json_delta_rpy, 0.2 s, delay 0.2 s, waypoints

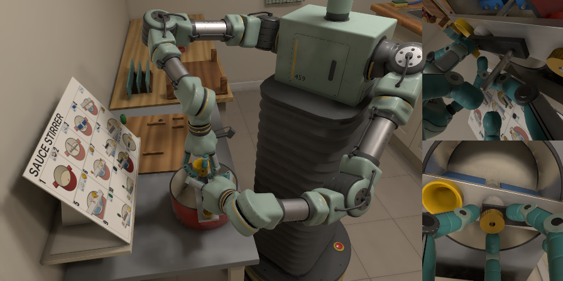R 467 -131 152, 0 0 -100, 85 53 0, 34, tips 0 -25 146, 22 13 147, -21 12 146. L 520 -78 166, -28 -84 -47, 39 35 -85, 10, tips 0 0 147, 16 -10 108, -16 -10 108. Base. Camera 926 350 788, -57 -54 -62, -67 74 -3

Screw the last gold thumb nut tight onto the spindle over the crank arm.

{"right": {"position": {"x": 0.6, "y": 0.2, "z": 0.3}, "rotation": {"roll": 0.0, "pitch": 0.0, "yaw": -0.4}, "grip": 0.14, "thumb": {"thumb_x": 0.0, "thumb_y": 7.2, "thumb_z": 0.0}, "index": {"index_x": -8.0, "index_y": -4.6, "index_z": 0.1}, "middle": {"middle_x": 5.2, "middle_y": -3.3, "middle_z": 0.0}}, "left": {"position": {"x": 0.1, "y": -0.3, "z": -0.1}, "rotation": {"roll": 0.2, "pitch": 0.1, "yaw": 0.2}, "grip": 0.08, "thumb": {"thumb_x": 0.0, "thumb_y": -0.1, "thumb_z": 0.0}, "index": {"index_x": -0.1, "index_y": 0.0, "index_z": -0.4}, "middle": {"middle_x": 0.3, "middle_y": 0.1, "middle_z": 0.0}}, "base": {"forward": -0.2, "left": 0.0, "turn_left": 0.0}}
